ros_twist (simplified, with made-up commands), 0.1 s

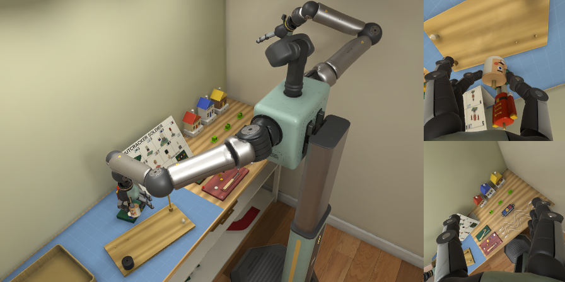R 401 -481 629, 63 -12 -77, -58 -73 -36, 126, tips 0 -75 145, 23 74 147, 0 74 147, -23 74 147. L 534 478 181, 1 -6 -100, 58 81 -4, 37, tips 0 28 144, 23 -78 145, 0 -26 146, -23 -78 145. Base. Camera -367 1024 1366, 48 -60 -64, -80 -60 -4

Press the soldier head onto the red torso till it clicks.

right_twist: {linear: {x: 0.000, y: 0.000, z: 0.000}, angular: {x: 0.00, y: 0.00, z: 0.00}}
right_gripper: {position: 0.126}
right_thumb: {thumb_x: 0.000, thumb_y: 0.000, thumb_z: 0.000}
right_index: {index_x: 0.000, index_y: 0.000, index_z: 0.000}
right_middle: {middle_x: 0.000, middle_y: 0.000, middle_z: 0.000}
right_ring: {ring_x: 0.000, ring_y: 0.000, ring_z: 0.000}
left_twist: {linear: {x: 0.093, y: -0.019, z: 0.088}, angular: {x: 0.14, y: -0.03, z: 1.16}}
left_gripper: {position: 0.023}
left_thumb: {thumb_x: 0.000, thumb_y: 0.000, thumb_z: 0.000}
left_index: {index_x: 0.000, index_y: 0.000, index_z: 0.000}
left_middle: {middle_x: 0.000, middle_y: 0.000, middle_z: 0.000}
left_ring: {ring_x: 0.000, ring_y: 0.000, ring_z: 0.000}
cmd_vel: {linear: {x: 0.000, y: 0.000}, angular: {z: 0.00}}
